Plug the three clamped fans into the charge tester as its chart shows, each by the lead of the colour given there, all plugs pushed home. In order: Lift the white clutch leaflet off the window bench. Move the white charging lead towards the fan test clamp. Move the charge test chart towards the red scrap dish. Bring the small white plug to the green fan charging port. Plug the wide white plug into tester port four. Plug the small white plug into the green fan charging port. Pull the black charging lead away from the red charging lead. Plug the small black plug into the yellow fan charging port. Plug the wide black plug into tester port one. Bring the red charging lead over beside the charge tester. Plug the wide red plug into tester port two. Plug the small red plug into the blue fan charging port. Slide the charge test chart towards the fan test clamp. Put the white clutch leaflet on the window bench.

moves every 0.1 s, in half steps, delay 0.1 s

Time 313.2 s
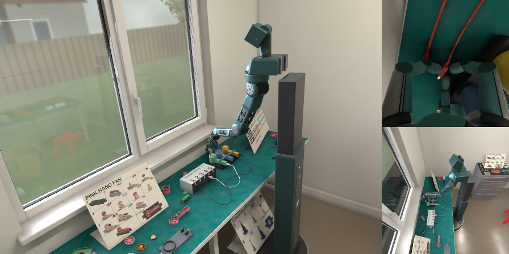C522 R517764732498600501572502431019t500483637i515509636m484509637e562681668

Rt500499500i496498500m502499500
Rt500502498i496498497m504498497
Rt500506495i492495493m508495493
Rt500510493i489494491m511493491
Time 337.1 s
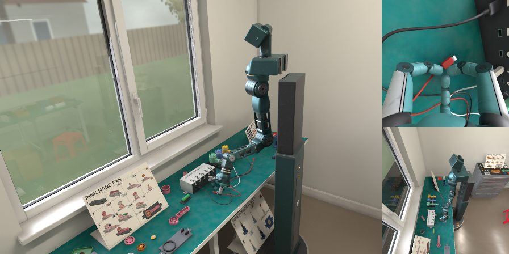C522 R515761610466591525515479597010t500485635i511506634m489506634e595690639

R500516500499500503500
R500508500504500507500
R501504502509500511500
R501504502508500510500t500505501i496498501m503498501
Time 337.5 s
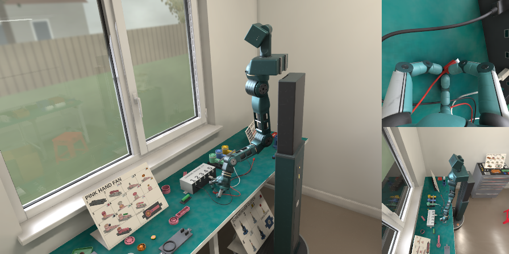C522 R514764610464589527516478596015t500484636i514508636m486508636e595690639

hold
Rt500505500m503498501
Rt500501499i499499499m501500500
Rt500503497i495497496m504498497
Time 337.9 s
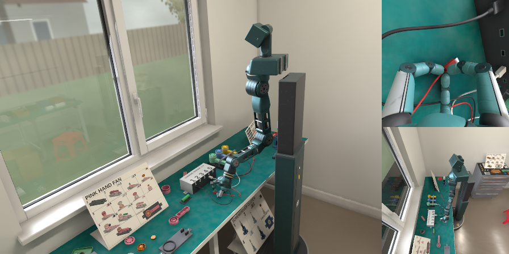C522 R514764610460586530517475595010t500488637i511507637m488507637e595690640

hold
R496506502502500504500m504498498
R496504502509500511500t500502499i498499500
R496504502508500514500t500502499i499499500m503498499
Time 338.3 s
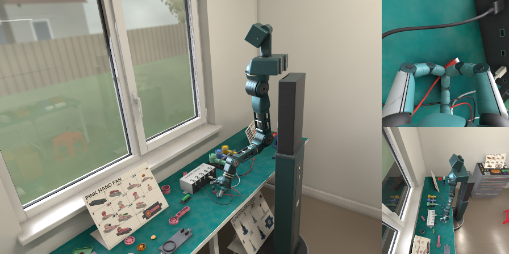C522 R514764610459586531518474595004t500490635i507504633m490506634e595690640

Rt500503499i498499499m504498498
Ri497498498m505497498
R496506500501500502500t500504498m505497497
Ri496498498m506496497
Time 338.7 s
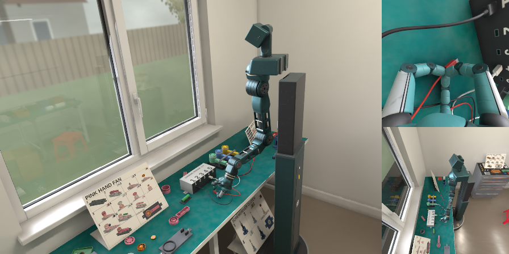C522 R514764610455583534519472594002t500490635i506504633m491505634e595690642

Rt500505497i495497497m507496496
Rt500506496m508496495
Ri494497496m509495495
Rt500507495i493496495m509495494
